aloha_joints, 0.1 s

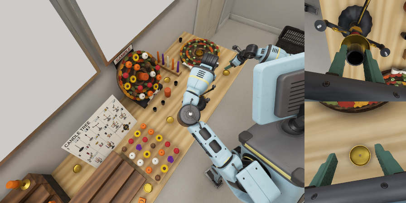R joints 100 54 -76 87 -105 67 14, 633 -335 103, 40 14 -91, 32 -95 0, 70. L joints 128 11 -87 73 -80 99 -22, 549 33 266, 0 1 -100, 100 9 0, 30. Torso joints 414. Base. Camera 200 515 1113, 44 -16 -88, -53 -84 -11
[2.240, 0.197, -1.511, 1.276, -1.395, 1.735, -0.376, 0.27, 1.740, 0.938, -1.318, 1.522, -1.840, 1.163, 0.252, 0.63, 0.414, 0.000, 0.000, 0.000]

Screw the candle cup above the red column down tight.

[2.221, 0.192, -1.481, 1.269, -1.415, 1.754, -0.855, 0.00, 1.739, 0.937, -1.319, 1.521, -1.839, 1.162, 0.251, 0.63, 0.414, 0.000, 0.000, 0.000]
